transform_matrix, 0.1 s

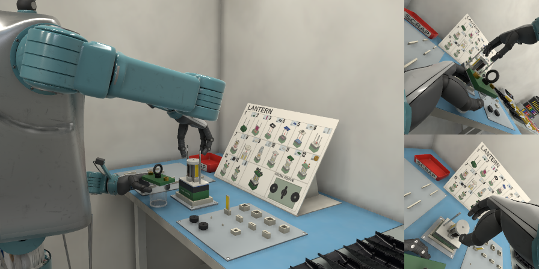R 504 78 155, 0 0 -100, 100 0 0, 51, tips 15 14 124, 24 80 125, 7 80 125. L 392 102 54, 20 -98 -1, -98 -20 0, 47, tips 15 -16 124, 23 -78 125, 7 -78 125. Base. Camera -88 -911 455, 52 83 -21, 85 -53 1
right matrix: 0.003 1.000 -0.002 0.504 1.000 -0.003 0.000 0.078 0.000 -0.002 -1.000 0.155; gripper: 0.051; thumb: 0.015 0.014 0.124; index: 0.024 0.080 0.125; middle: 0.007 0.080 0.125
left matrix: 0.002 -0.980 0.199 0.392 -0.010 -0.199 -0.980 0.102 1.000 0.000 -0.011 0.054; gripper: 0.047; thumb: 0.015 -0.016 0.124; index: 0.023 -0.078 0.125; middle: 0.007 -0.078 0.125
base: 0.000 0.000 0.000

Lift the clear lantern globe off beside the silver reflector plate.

right matrix: 0.002 1.000 -0.001 0.504 1.000 -0.002 0.002 0.079 0.002 -0.001 -1.000 0.141; gripper: 0.050; index: 0.024 0.079 0.125
left matrix: 0.005 -0.980 0.199 0.392 -0.016 -0.199 -0.980 0.102 1.000 0.001 -0.016 0.049; gripper: 0.032; thumb: 0.017 -0.031 0.122; index: 0.023 -0.071 0.125; middle: 0.007 -0.072 0.124
